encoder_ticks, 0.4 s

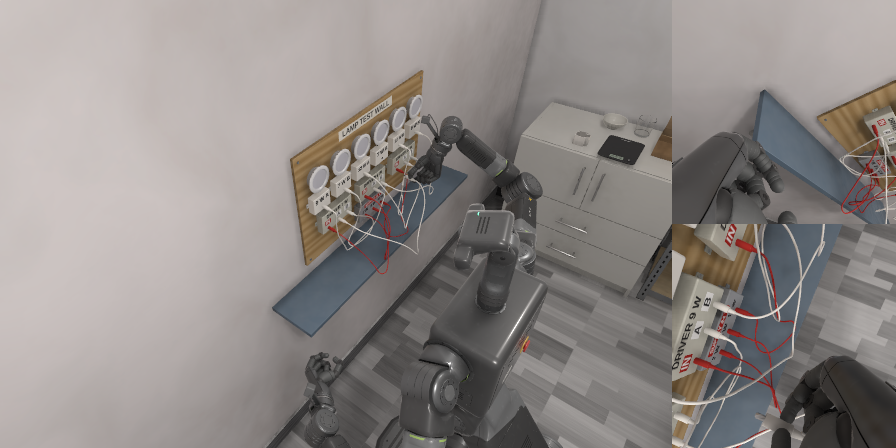R joints 83 73 -47 94 98 -103 129, 447 -387 1204, 37 76 -53, 1 -58 -82, 0, tips 19 36 106, 19 56 108, 7 45 62, -10 43 56, -22 42 50. L joints -32 46 17 130 106 -38 43, 315 197 1009, 7 -100 -6, -94 -8 32, 9, tips 17 -30 106, 17 -64 108, 6 -43 74, -10 -40 66, -21 -38 59. Torso joints 337. Base. Camera -169 691 2149, 49 -55 -68, -78 -63 -5
2987,2883,1514,3117,3168,874,3514,0,19,36,106,19,56,108,7,45,62,-10,43,56,-22,42,50,1680,2576,2240,3525,3252,1620,2541,9,17,-30,106,17,-64,108,6,-43,74,-10,-40,66,-21,-38,59,337,0,0,2048

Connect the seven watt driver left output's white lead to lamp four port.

3040,2797,1451,2844,3083,879,3324,0,21,55,95,22,38,95,7,45,63,-10,43,56,-21,42,51,1679,2578,2244,3529,3252,1620,2545,9,17,-31,106,18,-65,108,6,-44,73,-10,-40,66,-21,-39,59,335,0,0,2048
